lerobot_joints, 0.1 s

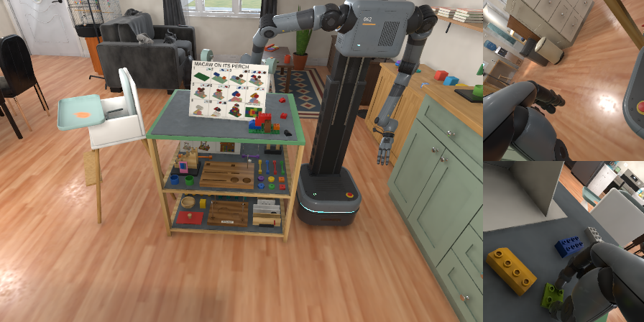R joints -14 83 -115 78 130 55 49, -175 -697 828, 0 1 -100, 26 -97 -1, 7, tips 18 29 123, 25 62 124, 6 44 69, -13 40 60. L joints -28 23 -46 55 42 30 -40, 112 261 534, 19 14 -97, -85 52 -9, 96, tips 17 13 122, 29 -106 123, 6 -107 125, -18 -107 121. Torso joints 771. Base. Camera 1532 -632 1520, -81 1 -59, -1 100 2
{"right_j1.pos": -13.7, "right_j2.pos": 83.2, "right_j3.pos": -115.0, "right_j4.pos": 77.7, "right_j5.pos": 130.1, "right_j6.pos": 54.6, "right_j7.pos": 48.9, "right_grip.pos": 8, "right_thumb_x.pos": 18.0, "right_thumb_y.pos": 29.1, "right_thumb_z.pos": 123.4, "right_index_x.pos": 24.9, "right_index_y.pos": 62.1, "right_index_z.pos": 123.8, "right_middle_x.pos": 5.6, "right_middle_y.pos": 43.9, "right_middle_z.pos": 69.3, "right_ring_x.pos": -13.2, "right_ring_y.pos": 40.3, "right_ring_z.pos": 60.4, "left_j1.pos": -28.0, "left_j2.pos": 23.3, "left_j3.pos": -45.6, "left_j4.pos": 55.1, "left_j5.pos": 42.2, "left_j6.pos": 29.6, "left_j7.pos": -40.4, "left_grip.pos": 100, "left_thumb_x.pos": 16.9, "left_thumb_y.pos": 12.7, "left_thumb_z.pos": 121.9, "left_index_x.pos": 29.1, "left_index_y.pos": -106.0, "left_index_z.pos": 123.5, "left_middle_x.pos": 5.6, "left_middle_y.pos": -107.0, "left_middle_z.pos": 124.6, "left_ring_x.pos": -18.0, "left_ring_y.pos": -107.0, "left_ring_z.pos": 121.0, "t1.pos": 770.6, "forward.pos": 0.0, "left.pos": 0.0, "turn_left.pos": 0.0}

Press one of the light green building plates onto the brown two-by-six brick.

{"right_j1.pos": -15.1, "right_j2.pos": 81.1, "right_j3.pos": -114.5, "right_j4.pos": 72.7, "right_j5.pos": 128.9, "right_j6.pos": 53.3, "right_j7.pos": 51.9, "right_grip.pos": 0, "right_thumb_x.pos": 17.6, "right_thumb_y.pos": 35.8, "right_thumb_z.pos": 121.9, "right_index_x.pos": 24.7, "right_index_y.pos": 59.8, "right_index_z.pos": 123.2, "right_middle_x.pos": 5.6, "right_middle_y.pos": 43.9, "right_middle_z.pos": 66.3, "right_ring_x.pos": -13.2, "right_ring_y.pos": 41.3, "right_ring_z.pos": 58.4, "left_j1.pos": -28.4, "left_j2.pos": 23.2, "left_j3.pos": -45.2, "left_j4.pos": 55.8, "left_j5.pos": 42.2, "left_j6.pos": 29.3, "left_j7.pos": -41.0, "left_grip.pos": 100, "left_thumb_x.pos": 16.8, "left_thumb_y.pos": 12.6, "left_thumb_z.pos": 122.0, "left_index_x.pos": 29.1, "left_index_y.pos": -106.0, "left_index_z.pos": 123.5, "left_middle_x.pos": 5.6, "left_middle_y.pos": -106.9, "left_middle_z.pos": 124.6, "left_ring_x.pos": -18.0, "left_ring_y.pos": -107.0, "left_ring_z.pos": 121.0, "t1.pos": 770.3, "forward.pos": -0.2, "left.pos": 0.0, "turn_left.pos": 0.0}
